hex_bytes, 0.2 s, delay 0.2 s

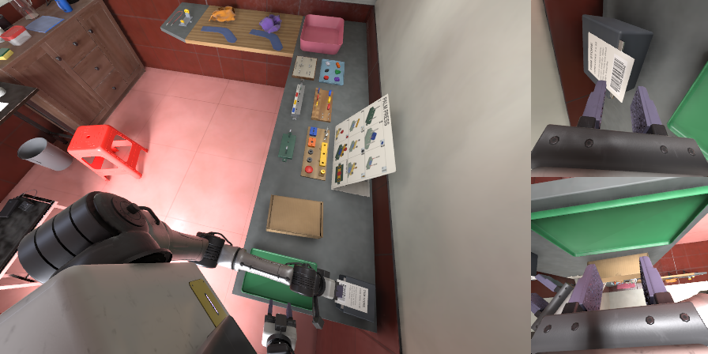R 47 733 -147, 9 79 61, -99 0 14, 50. L 244 744 -92, 74 64 -22, -61 77 18, 35. Base. Camera 1629, 0 90 43, 100 0 0

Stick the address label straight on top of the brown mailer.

8008008008008008007768038048A1800800800A36800800800
